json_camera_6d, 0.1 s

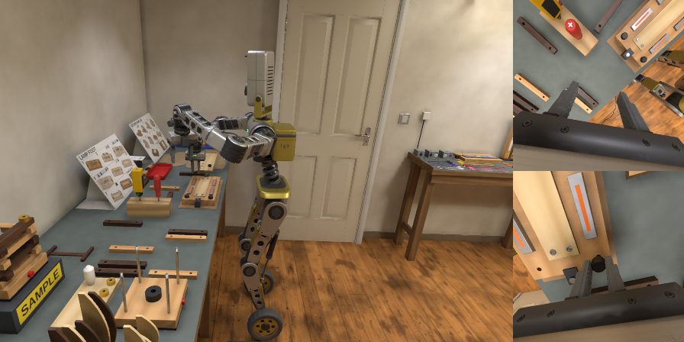R -356 2 1839, -5 93 35, -100 -4 -3, 22. L -321 -52 1346, -13 87 47, 84 -15 52, 64. Base. Camera 742, 5 -93 -35
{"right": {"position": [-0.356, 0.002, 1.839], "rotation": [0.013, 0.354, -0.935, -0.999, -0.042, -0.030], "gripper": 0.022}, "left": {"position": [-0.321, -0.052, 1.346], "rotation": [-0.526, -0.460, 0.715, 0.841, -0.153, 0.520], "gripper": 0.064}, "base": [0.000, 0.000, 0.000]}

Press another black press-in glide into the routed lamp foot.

{"right": {"position": [-0.356, 0.002, 1.839], "rotation": [0.014, 0.353, -0.935, -0.999, -0.042, -0.030], "gripper": 0.013}, "left": {"position": [-0.321, -0.052, 1.346], "rotation": [-0.526, -0.460, 0.715, 0.840, -0.153, 0.520], "gripper": 0.064}, "base": [0.000, 0.000, 0.000]}
